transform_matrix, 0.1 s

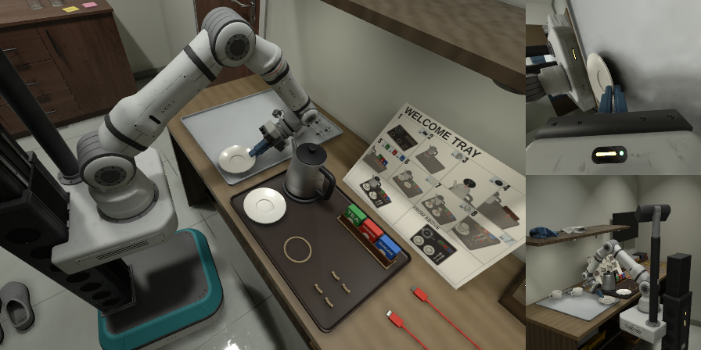R 468 51 30, -79 3 -62, 62 -2 -79, 4. Base. Camera 200 -547 682, 30 58 -76, 91 -40 6
matrix: 0.035 0.617 -0.786 0.468 0.999 -0.023 0.026 0.051 -0.002 -0.786 -0.618 0.030; gripper: 0.004
base: 0.000 0.000 0.000

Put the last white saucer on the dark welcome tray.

matrix: 0.036 0.627 -0.778 0.468 0.999 -0.024 0.026 0.051 -0.002 -0.779 -0.628 0.034; gripper: 0.000
